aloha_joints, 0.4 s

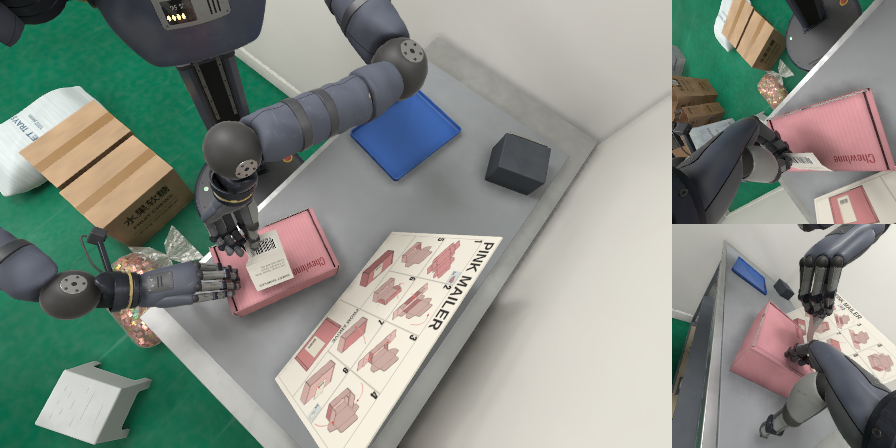R joints 71 58 -96 92 136 -38 -83, 516 -188 930, 12 26 -96, 14 95 28, 96, tips 15 -12 123, 21 106 124, 4 106 125, -13 107 122, -28 103 103. L joints 77 10 -79 93 74 -83 -81, 511 -71 1031, 66 -1 -75, 69 41 60, 0, tips 15 -45 123, 21 -54 125, 5 -52 124, -12 -50 121, -27 -51 109. Torso joints 768. Camera 716 -47 1617, -28 21 -94, 44 90 7
[1.349, 0.168, -1.382, 1.615, 1.286, -1.452, -1.406, 0.00, 0.015, -0.045, 0.123, 0.021, -0.054, 0.125, 0.005, -0.052, 0.124, -0.012, -0.050, 0.121, -0.027, -0.051, 0.109, 1.241, 1.016, -1.672, 1.603, 2.376, -0.670, -1.455, 1.00, 0.015, -0.012, 0.123, 0.021, 0.106, 0.124, 0.004, 0.106, 0.125, -0.013, 0.107, 0.122, -0.028, 0.103, 0.103, 0.768]

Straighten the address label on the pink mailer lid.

[1.313, 0.197, -1.372, 1.649, 1.247, -1.401, -1.331, 0.00, 0.018, -0.056, 0.119, 0.020, -0.043, 0.121, 0.004, -0.050, 0.123, -0.012, -0.050, 0.122, -0.027, -0.051, 0.109, 1.251, 1.006, -1.691, 1.597, 2.353, -0.669, -1.432, 1.00, 0.015, -0.012, 0.123, 0.021, 0.106, 0.124, 0.004, 0.100, 0.126, -0.013, 0.107, 0.122, -0.028, 0.105, 0.102, 0.767]
